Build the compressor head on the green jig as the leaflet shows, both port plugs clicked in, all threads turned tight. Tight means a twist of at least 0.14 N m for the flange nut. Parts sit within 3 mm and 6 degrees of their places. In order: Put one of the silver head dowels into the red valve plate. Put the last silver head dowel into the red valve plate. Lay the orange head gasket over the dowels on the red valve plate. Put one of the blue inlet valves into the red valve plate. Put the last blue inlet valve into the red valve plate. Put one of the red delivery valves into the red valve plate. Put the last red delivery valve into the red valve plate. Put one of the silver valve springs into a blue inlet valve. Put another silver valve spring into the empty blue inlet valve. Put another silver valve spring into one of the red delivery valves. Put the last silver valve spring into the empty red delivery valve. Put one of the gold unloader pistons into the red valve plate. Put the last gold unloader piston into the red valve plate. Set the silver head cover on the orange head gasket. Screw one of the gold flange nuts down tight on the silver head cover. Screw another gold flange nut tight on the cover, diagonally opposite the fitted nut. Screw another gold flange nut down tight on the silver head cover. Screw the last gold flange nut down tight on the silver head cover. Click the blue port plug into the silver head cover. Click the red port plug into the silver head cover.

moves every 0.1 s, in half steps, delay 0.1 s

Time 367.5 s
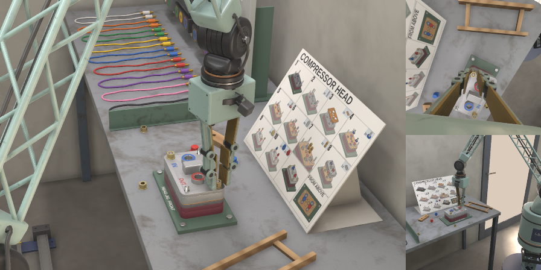C530 R515705559500600500417500444025e476526499

R478460511500484500500
R461462523500466500500
R441474535500442500500
R428488543500424500500
R419500546500416500500
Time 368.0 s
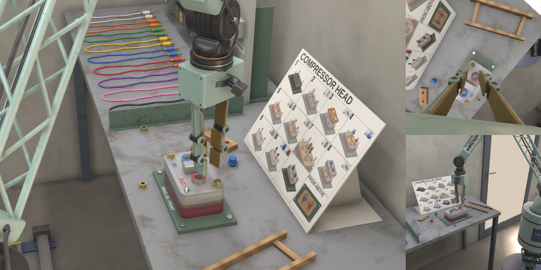C530 R506697564500600500438500422037e467522499

R419504546500416502500
R422510544500416502500
R423514547502416502500
R422520544502416502500
R426530543501418504500
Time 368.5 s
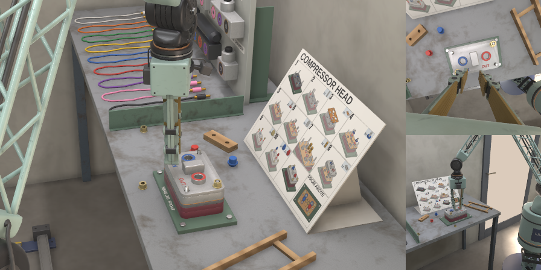C530 R485699576501600500510500400037e456524507

R433544538499418504500
R446554531502424502500
R463560519502440502500
R481554510502460502500
R494540503502480502500
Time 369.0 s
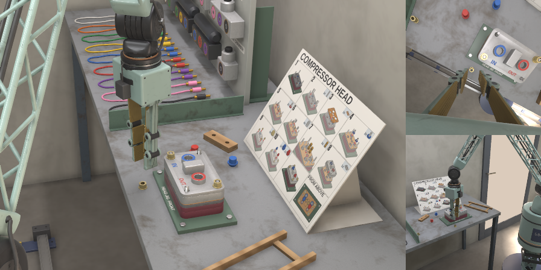C530 R471711584501600499568498427037e451532519

R498524502
hold
hold
hold
hold
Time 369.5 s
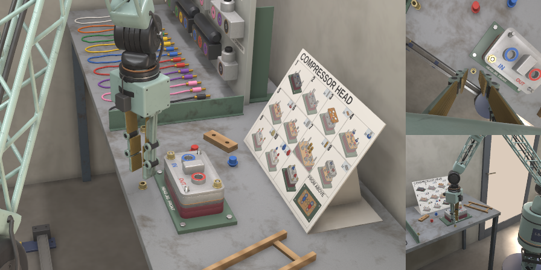C530 R470715584500600500572499431037e452533520

hold
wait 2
R500510498
R500522498500502502500
R500536500500506502500
R500542502500506500500
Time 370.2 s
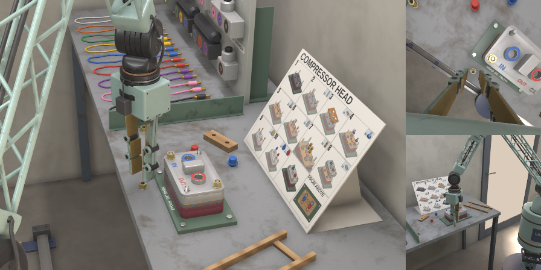C530 R470720584499600500571500429037e453536523

R500536500
R500524500
R500510500
R500506500
hold
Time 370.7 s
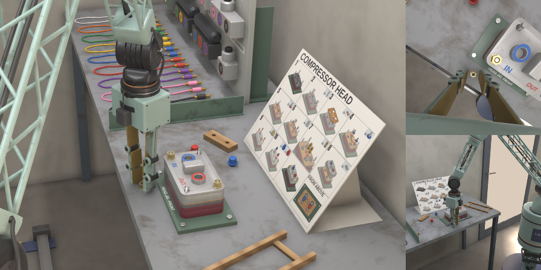C530 R470725584500600500570500428037e454539527

R500500500
R500500502500500500478
hold
hold
hold
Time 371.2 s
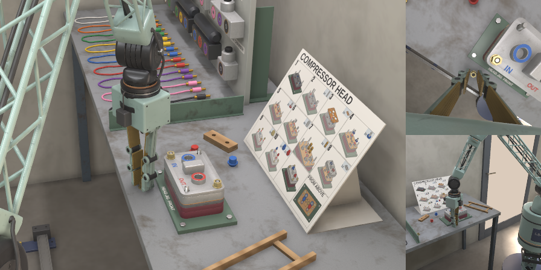C530 R470725584500600500570500428017e454539527

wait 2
R500484498502500500497
R500468498500498500500
R502454496500480500500
R504454497500456500500
R509454491500436500500
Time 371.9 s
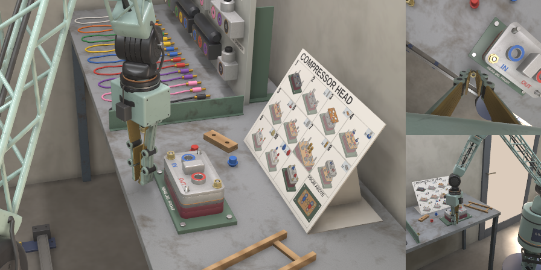C530 R471719584500600500576500435017e453534521

R511456489500424500500
R514464484498420500500
R517468480498420500500
R521472478498420500500
R523474475498420500500
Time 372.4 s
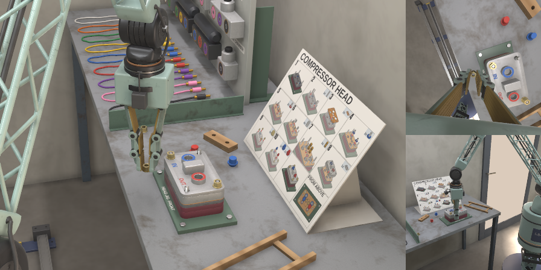C530 R474709580500600501600500499017e454528513

R524478473500422500500
R524478471500422500500
R524482471498422498500
R526484471498420498500
R526484471498420500500
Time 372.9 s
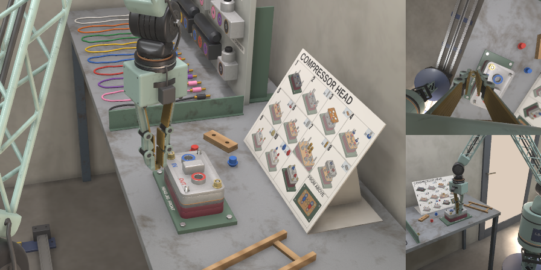C530 R481703573500600501576500564017e457523506

R528486469498422500500
R528488469498422500500
R526490469500422498500
R528490471500422498500
R528492469498420500500
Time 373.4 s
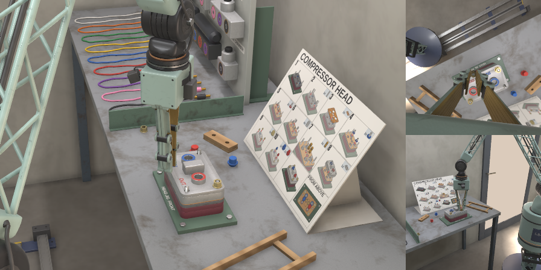C530 R488700565500600501515499599017e460520499

R528492469498420500500
R528494469498422500500
R526496467500426498500
R528504469500434498500
R526510471498450498500
